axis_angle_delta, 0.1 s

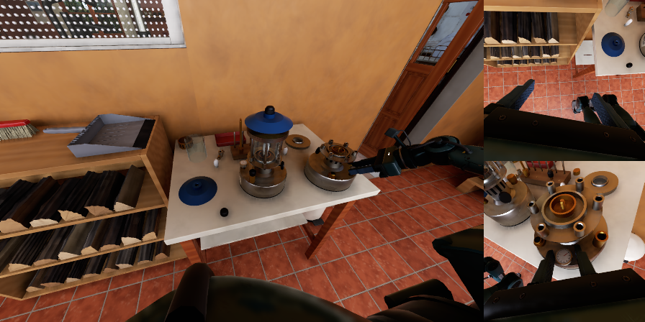R 437 -518 96, 56 43 -71, 60 -80 0, 38. L 320 379 292, 41 -11 -91, -26 -97 0, 110. Base. Camera 112 -20 491, 75 -18 -64, -23 -97 0

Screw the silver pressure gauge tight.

right position: 0.1 0.1 0.0; rotation: 0.01 -0.03 1.00 18.9
left position: 0.0 0.0 0.0
base: 0.0 0.0 0.0
